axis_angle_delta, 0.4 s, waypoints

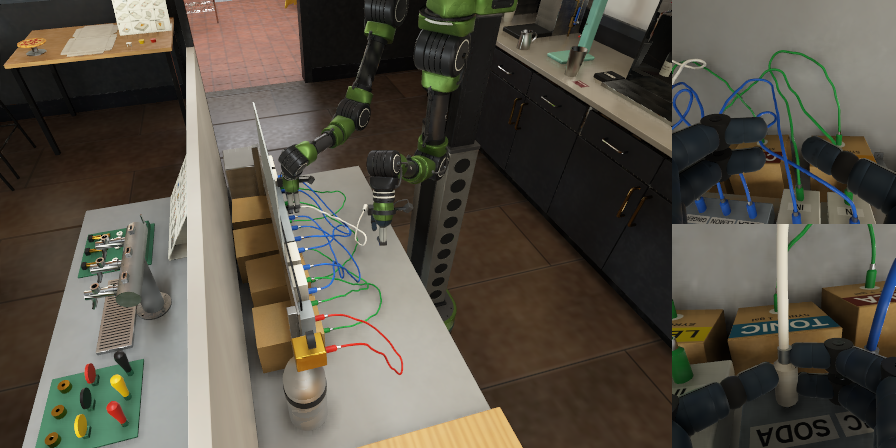R 520 87 234, 7 14 -99, -4 99 14, 7, tips 0 -12 126, 12 11 130, -12 14 130. L 309 418 351, 0 -18 -98, 20 96 -18, 23, tips 0 20 130, 12 -19 130, -12 -19 131. Base. Camera 659 1299 1229, -18 -73 -66, -97 26 -2

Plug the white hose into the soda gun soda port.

right position: 1.8 0.0 0.2; rotation: 0.08 -0.98 -0.17 1.2; gripper: 0.0; thumb: 0.0 1.5 -1.0; index: 0.0 -1.3 -0.8; middle: 0.0 -1.4 -0.8
left position: 0.0 0.0 0.0; gripper: 2.2; thumb: 0.0 0.0 0.0; index: 0.0 0.0 0.0; middle: 0.0 0.0 0.0
base: 0.0 0.0 0.0
